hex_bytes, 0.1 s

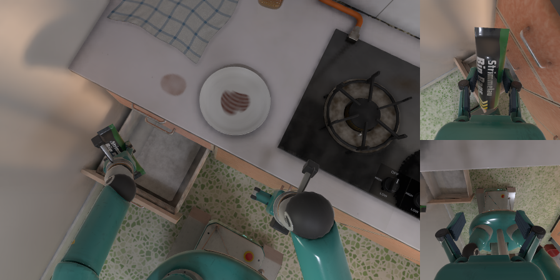R 154 702 -45, 0 100 0, 89 0 -46, 96. L -270 872 104, -28 83 48, 87 0 50, 49. Camera 1614, 0 99 16, 100 0 0

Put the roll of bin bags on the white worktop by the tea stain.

8008008008008008000008B98187097DB80083A964
